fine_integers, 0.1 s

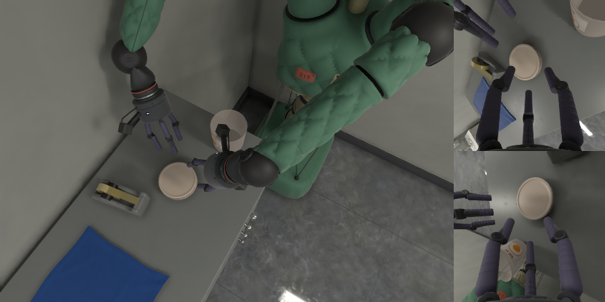R 642 -256 108, 29 49 -82, 55 -79 -28, 57. L 669 -143 106, 4 -57 -82, -89 36 -29, 57. Camera 862 38 824, -35 -20 -91, -50 86 1
64232,-25635,10798,-25592,-6877,-5989,5725,66854,-14345,10637,14500,-23474,7678,5693

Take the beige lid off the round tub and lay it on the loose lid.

62001,-25425,13813,-25564,-6896,-5920,5726,64787,-13168,13664,14403,-23480,7534,5693
